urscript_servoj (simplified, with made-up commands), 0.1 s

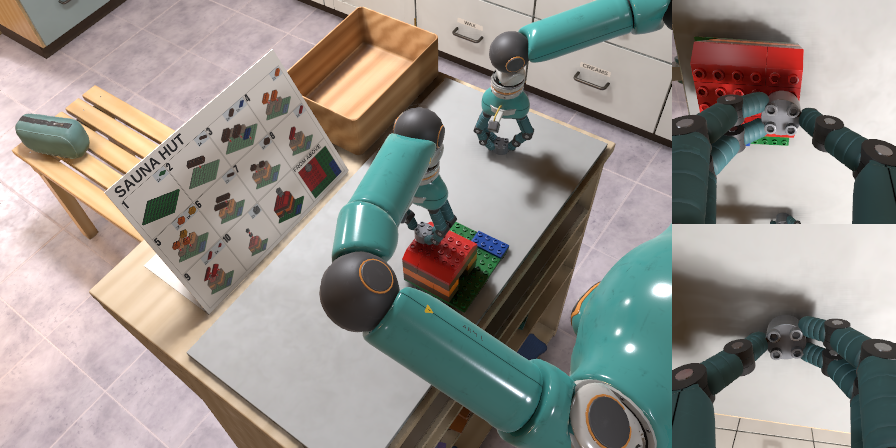R joints 127 85 -100 108 105 -79 30, 493 -293 896, 0 -1 -100, 96 28 -1, 22, tips 0 -20 145, 12 19 146, -12 19 146. L joints 146 49 -98 98 -59 81 76, 462 29 991, 0 1 -100, 100 5 0, 22, tips 0 20 145, 12 -19 146, -12 -20 146. Torso joints 383. Base. Camera 46 583 1951, 45 -40 -80, -77 -63 -13
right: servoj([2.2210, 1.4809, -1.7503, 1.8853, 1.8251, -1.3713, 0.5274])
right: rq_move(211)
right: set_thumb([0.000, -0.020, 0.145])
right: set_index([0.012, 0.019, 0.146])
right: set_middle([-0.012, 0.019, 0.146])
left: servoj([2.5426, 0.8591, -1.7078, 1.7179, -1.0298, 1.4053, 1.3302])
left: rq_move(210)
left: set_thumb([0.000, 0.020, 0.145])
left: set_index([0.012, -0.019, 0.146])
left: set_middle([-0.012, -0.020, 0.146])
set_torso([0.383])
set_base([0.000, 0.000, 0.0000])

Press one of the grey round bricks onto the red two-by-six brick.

right: rq_move(240)
right: set_thumb([0.000, 0.003, 0.135])
right: set_index([0.012, 0.000, 0.138])
right: set_middle([-0.012, -0.002, 0.137])
left: servoj([2.5420, 0.8590, -1.7099, 1.7192, -1.0305, 1.4025, 1.3389])
left: rq_move(241)
left: set_thumb([0.000, -0.004, 0.134])
left: set_index([0.012, 0.000, 0.139])
left: set_middle([-0.012, -0.001, 0.140])
